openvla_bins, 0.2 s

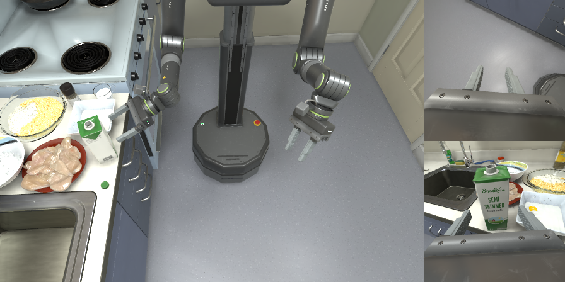R -325 -47 917, -85 52 4, -44 -75 49, 95. L 244 31 784, -30 83 48, -50 -56 66, 44. Camera 869, 0 -55 -84

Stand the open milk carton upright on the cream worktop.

145 113 120 128 127 128 220 128 128 128 128 128 128 102
